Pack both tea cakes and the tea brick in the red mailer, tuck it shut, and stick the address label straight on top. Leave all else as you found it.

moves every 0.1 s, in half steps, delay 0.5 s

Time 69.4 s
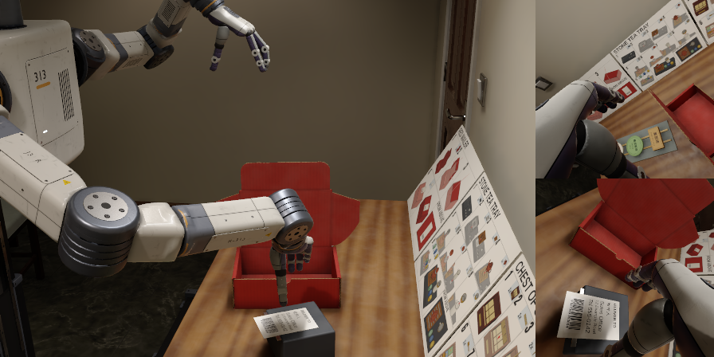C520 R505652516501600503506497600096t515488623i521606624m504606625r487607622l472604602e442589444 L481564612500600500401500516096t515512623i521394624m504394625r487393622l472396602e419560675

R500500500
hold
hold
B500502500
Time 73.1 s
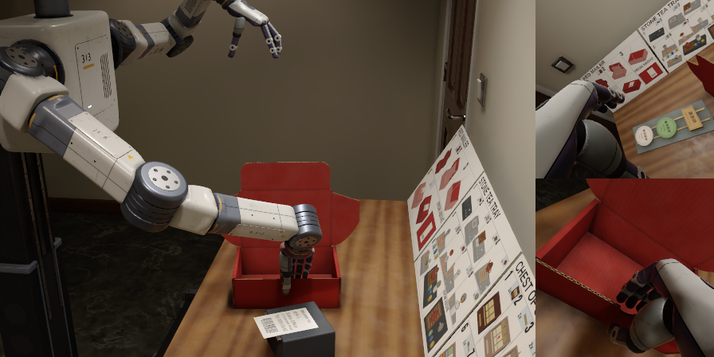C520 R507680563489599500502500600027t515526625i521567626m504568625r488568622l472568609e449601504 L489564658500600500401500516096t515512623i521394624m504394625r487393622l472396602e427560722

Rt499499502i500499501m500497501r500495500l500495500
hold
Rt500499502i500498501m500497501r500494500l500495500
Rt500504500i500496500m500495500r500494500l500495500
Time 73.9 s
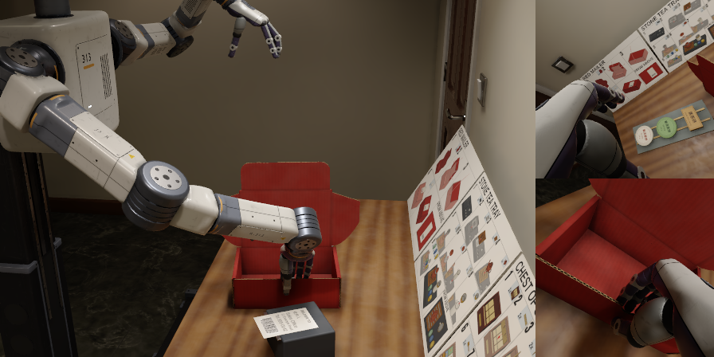C520 R507681563490599500502500600012t515533624i521560625m504561625r488561622l472563609e449601505 L489564659500600500401500516096t515512623i521394624m504394625r487393622l472396602e427560722

R493502499500504500500t501512496i500495498m500498499r500497499l500495500
R476502499500512500500t503525489i499489494m500496496r501495498l500497500
R454502497500522500500t505534483i499486492m500494495r501495498
R434500497500534500500t504532484l501498499
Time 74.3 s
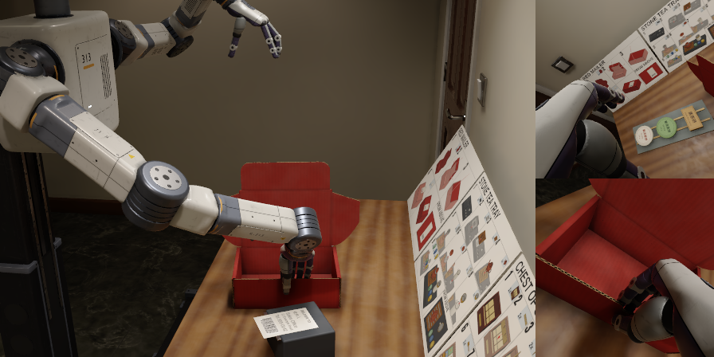C520 R507681563490599500503500600001t515538625i521554626m504554626r487553622l472556609e449601505 L489564659500600500401500516096t515512623i521394624m504394625r487393622l472396602e427560722

R422500500500544500500i497483492m501493497r501495498
R418500505500552500500
R419502513500556500500i493483492
R427500519502556501500e436522455
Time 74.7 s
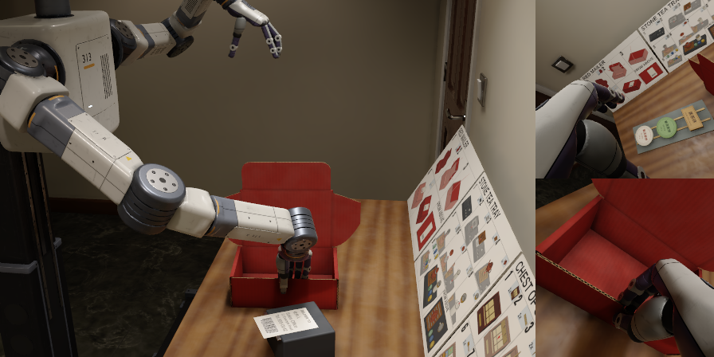C520 R503681563490599500510501600000t516541624i522553625m504553624r488552622l472552609e445602499 L489564659500600500401500516096t515512623i521394624m504394625r487393622l472396602e427560722

R433500524502558501500e423548476
R440500525502560501500
R451500528500560500500
R458500531500560500500
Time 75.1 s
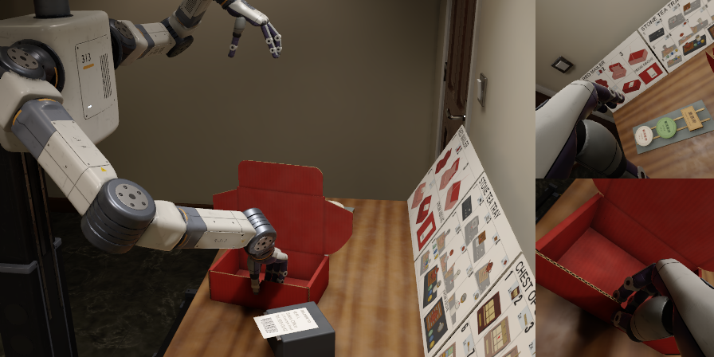C520 R488682563491600503542501591000t518540624i527551625m504552624r488551622l473551609e435601483 L489564658500600500401500516096t515512623i521394624m504394625r487393622l472396602e427560722

R469500534498560499500t501530484i496481490
R475502536498560499500
R483502538498562499500
R489500537498562499500
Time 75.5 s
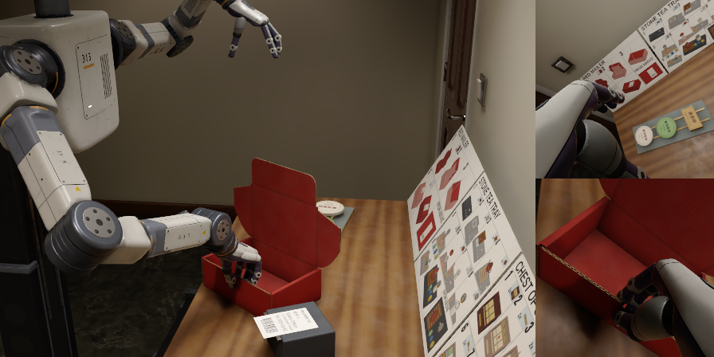C520 R476681568492599507570501572000t517541624i524553625m504552624r488551622l473550609e424609480 L489564659500600500401500516096t515512623i521394624m504394625r487393622l472396602e427560722

R493500535498556499500
R497500530500544500500e479532570
R501502521499530502500
hold
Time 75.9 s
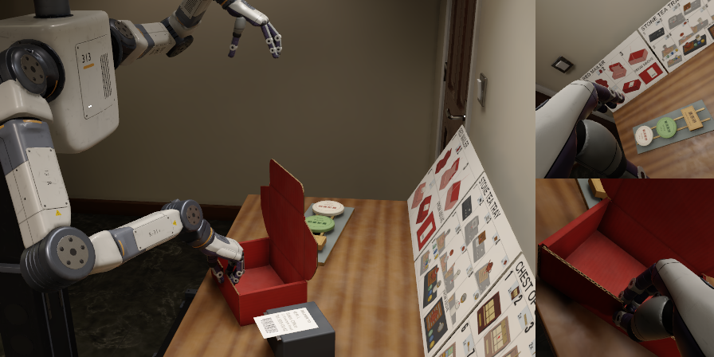C520 R470681575496599510592500539000t516541624i521553625m504552624r488551622l473550609e408622487 L489564659500600500401500516096t515512623i521394624m504394625r487393622l472396602e427560722

hold
hold
Rt502529485i499481491m500494497r500495497
Rt501523490i499486494m500496498r500496498
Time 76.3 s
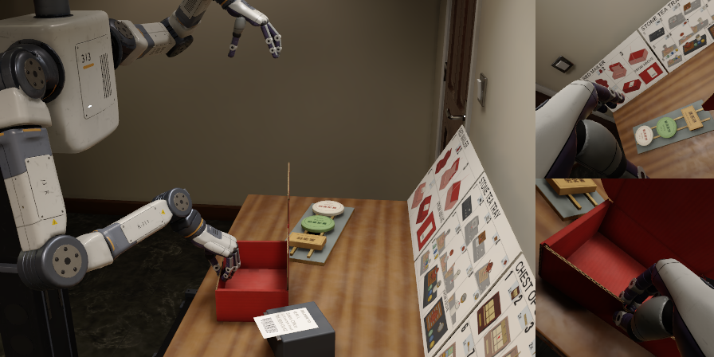C520 R469681581500599511600500505000t516541624i521553625m504552624r488551622l473550609e400632502 L489564659500600500401500516096t515512623i521394624m504394625r487393622l472396602e427560722

Rt500508497i500495498m500498499r500499500
Rt500499500i501501500m500501500r500501500l500501500
Rt501497500i500503500m500503500r500503500l500504500
Rt500496500i500505500m500505500r500504500l499505500
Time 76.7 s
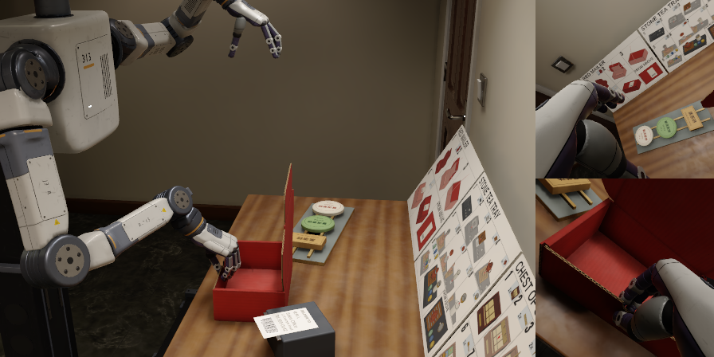C520 R469681582500599510600500501000t516541624i521553625m504552624r488551622l473550609e400633505 L489564659500600500401500516096t515512623i521394624m504394625r487393622l472396602e427560722

Rt500493500i500508500m500508500r501511500l499511500
Ri500506500r501508500
Ri500503500m500504501r500507500l500508501
R500494500l500504501
R500462500
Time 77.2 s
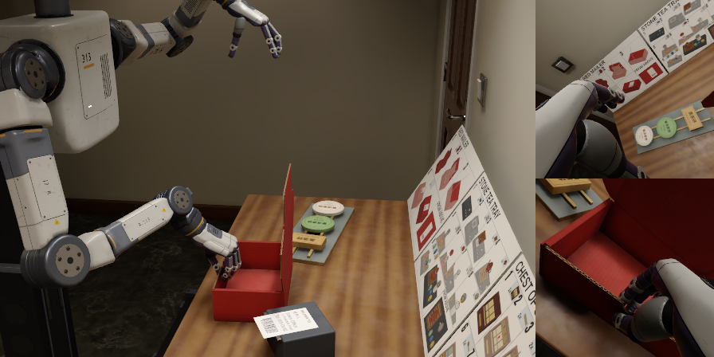C520 R469681582499599510600500502001t515538624i521555625m504554624r487552622l473551608e400633505 L489564659500600500401500516096t515512623i521394624m504394625r487393622l472396602e427560722

R500424500l500501500
R500400500
R500404500e527494501
R500438500
